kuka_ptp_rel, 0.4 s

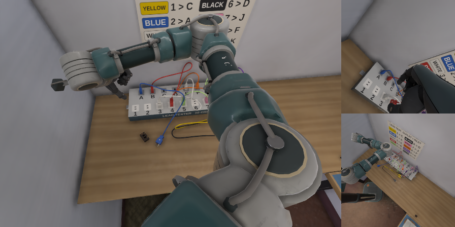R joints 81 46 -87 117 49 -115 96, 494 -203 256, -16 -24 -96, 78 -62 2, 31, tips 15 15 124, 15 79 125, 6 43 74, -10 40 66, -21 39 60. Torso joints 786. Base. Head -45 57. Camera 103 -53 694, 38 -38 -84, -71 -71 0

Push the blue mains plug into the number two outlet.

PTP_REL {A1 0.09, A2 -0.13, A3 0.12, A4 0.87, A5 0.18, A6 -0.81, A7 0.70}
SET_base({forward -31.4, left 17.4, turn_left -0.02})
